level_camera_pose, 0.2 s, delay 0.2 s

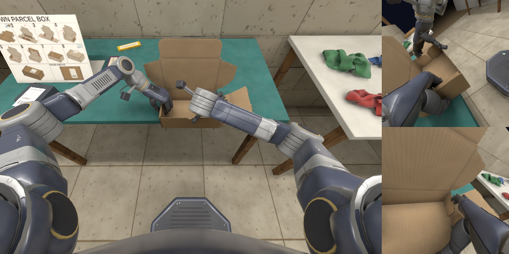R 61 525 414, -15 98 15, 62 -2 78, 96, tips 15 -37 105, 21 131 106, 4 131 108, -13 131 104, -31 125 83. L -129 557 430, 1 100 -7, -100 1 6, 6, tips 15 -40 122, 21 -61 125, 3 -61 125, -13 -60 121, -28 -59 109. Base. Head 0 58. Camera 1368, 0 85 53, 100 0 0
R515631353485598515562498578096t500500500i500500500m500500500r500500500l500500500 L468639357501600493400501506006t500500500i500500500m500500500r500500500l500500500 B500500500 E500500

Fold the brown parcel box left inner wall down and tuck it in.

R515632353485598515562498579096t499502501i499497502m500500501 L468637353501594467400504508005l500499500 E499500
